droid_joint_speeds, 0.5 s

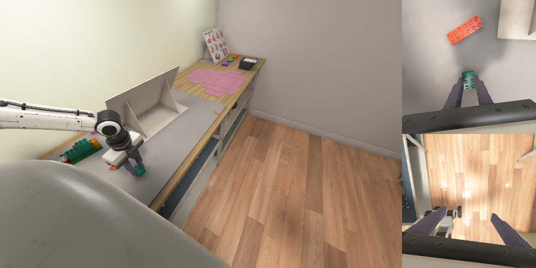R joints 115 79 -87 120 -71 111 -126, 331 -361 307, 0 0 -100, -16 -99 0, 128. L joints 30 98 -62 126 76 -61 -50, 273 421 35, 0 0 -100, 99 11 0, 30. Torso joints 393. Base. Head 30 46. Camera 140 41 564, 60 35 -72, 50 -87 0

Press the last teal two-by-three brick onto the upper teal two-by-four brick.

[0.00, 0.00, 0.00, 0.00, 0.00, 0.00, 0.00, 0.00, 0.22, 0.47, -0.13, -0.14, 0.51, 0.09, -0.12, 1.00, 0.001, 0.000, 0.000, 0.000, 0.00, 0.00]
